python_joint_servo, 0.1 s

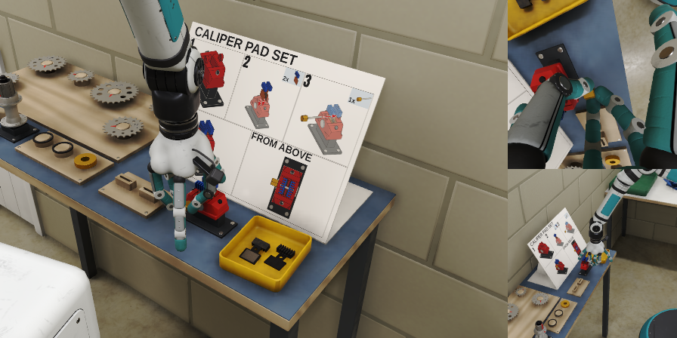R joints -7 58 94 -2 27 -85, 612 64 73, 3 -1 -100, -6 100 -1, 6, tips 0 -11 146, 90 -29 145, 6 7 146, -7 11 147, -90 -29 145. Torso joints 860. Base. Camera -46 -294 662, 77 28 -57, 36 -93 3
arm.servo_j([-0.120, 1.009, 1.636, -0.033, 0.465, -1.486])
arm.gripper.move(0.006)
arm.move_thumb(0.000, -0.011, 0.146)
arm.move_index(0.090, -0.029, 0.145)
arm.move_middle(0.006, 0.007, 0.146)
arm.move_ring(-0.007, 0.011, 0.147)
arm.move_little(-0.090, -0.029, 0.145)
torso.move(0.860)
base.move(0.000, 0.000, 0.000)

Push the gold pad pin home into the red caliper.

arm.servo_j([-0.114, 1.020, 1.605, -0.033, 0.481, -1.490])
arm.gripper.move(0.004)
arm.move_thumb(0.000, 0.010, 0.131)
arm.move_middle(-0.008, -0.005, 0.134)
arm.move_ring(0.006, -0.012, 0.130)
arm.move_little(-0.089, -0.029, 0.145)
